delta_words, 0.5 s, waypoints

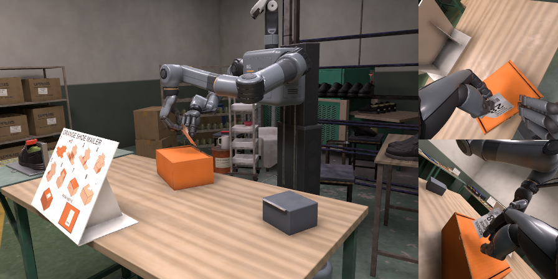R -89 283 1467, -12 88 -45, -21 -47 -86, 14, tips 17 31 124, 25 62 125, 6 63 125, -14 62 121. L -138 228 1376, 52 82 24, 75 -57 33, 0, tips 17 -39 123, 24 -51 124, 6 -52 123, -13 -48 121. Base. Camera 1239, -1 21 98, 100 4 0

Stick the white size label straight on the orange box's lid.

R right 0 close 1t501500500i500500499r500500500 L left 7 down 39 near 1 tipaway 1 tipleft 1t501490496i499506498m500504498r500500500
